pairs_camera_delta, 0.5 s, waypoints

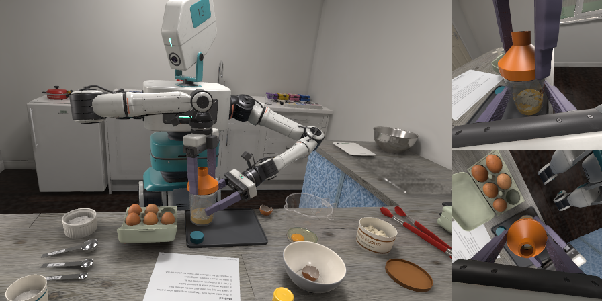R -70 104 895, 0 96 30, 45 -26 85, 94. L -72 171 918, -85 41 -33, -47 -34 81, 81. Base. Camera 537, 8 -94 -34

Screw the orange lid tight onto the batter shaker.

R: position x=+3 y=+8 z=+0 rotation rx=+1.5 ry=-0.9 rz=+2.7 grip=-17 | L: position x=+0 y=+0 z=+0 rotation rx=+0.0 ry=+0.0 rz=+0.0 grip=-16 | base forward=+0 left=+0 turn_left=+0.0
